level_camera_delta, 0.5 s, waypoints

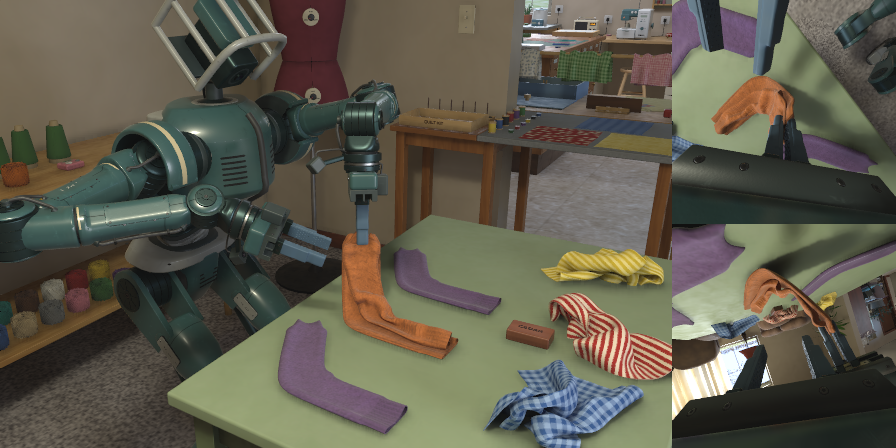R -33 428 1010, 93 36 -10, 14 -10 99, 50. L 40 432 1077, 0 99 -17, -2 17 99, 4. Base. Camera 1362, -1 35 94, 100 2 0

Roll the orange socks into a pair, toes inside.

R505506525494492481500 L500489493498499500496 B500500500
